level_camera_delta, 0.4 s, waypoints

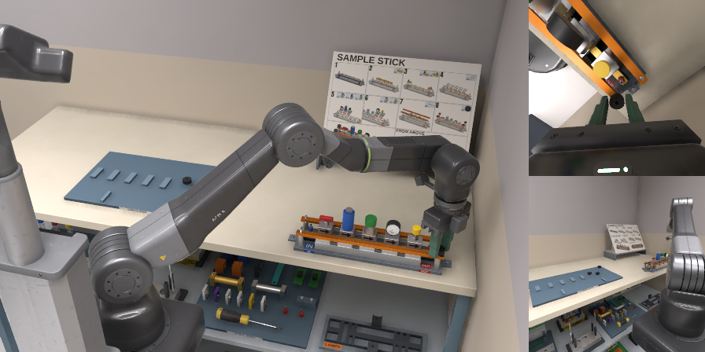R 401 865 1027, 0 100 0, 81 0 59, 31. Base. Camera 933, -1 54 84, 100 1 0

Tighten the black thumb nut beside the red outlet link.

R500500500500500500482 B500500500
